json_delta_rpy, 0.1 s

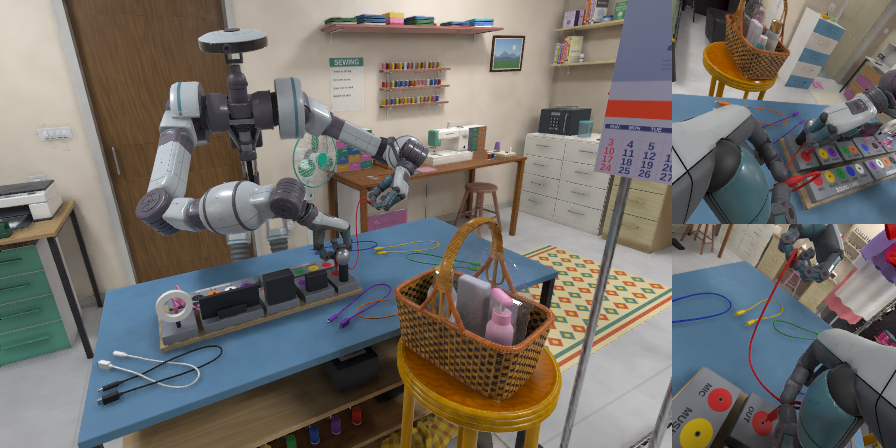R 629 251 91, 2 10 -99, -26 96 9, 0, tips 24 48 134, 28 69 136, 9 55 84. L 476 403 192, -7 -80 -60, -97 -9 22, 0, tips 24 -44 133, 27 -68 136, 9 -56 79. Base. Camera 1617 83 576, -92 16 -35, 19 98 -4

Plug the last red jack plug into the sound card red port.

{"right": {"position": {"x": 0.1, "y": 0.0, "z": -2.6}}}
